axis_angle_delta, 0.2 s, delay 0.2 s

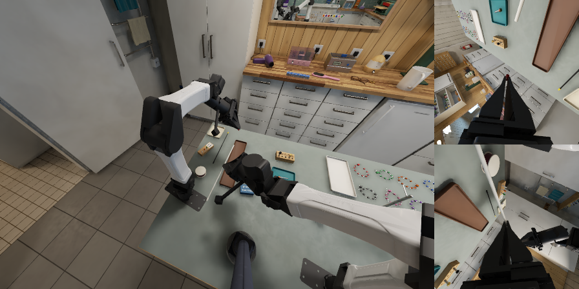R 195 177 143, 53 75 -40, -28 60 75, 2. L 379 212 197, 42 -65 -63, 9 72 -69, 5. Camera -93 40 643, 56 34 -75, 51 -86 0

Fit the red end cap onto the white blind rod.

right position: 0.0 0.0 0.0; rotation: 0.73 0.00 -0.69 0.1; gripper: 0.0
left position: -3.2 -2.3 1.3; rotation: -0.65 -0.45 -0.62 7.2; gripper: 0.0
